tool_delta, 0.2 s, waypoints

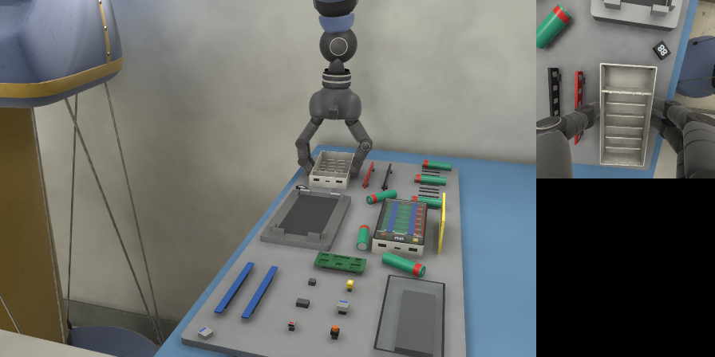R 143 398 1117, 0 100 0, -97 0 24, 75, tips 0 -49 176, 15 48 178, -15 48 178. Base. Camera 433, 0 36 93, 100 0 0

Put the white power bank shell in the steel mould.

R501500485500500500485t500512499i500490499m500490499 B500500500
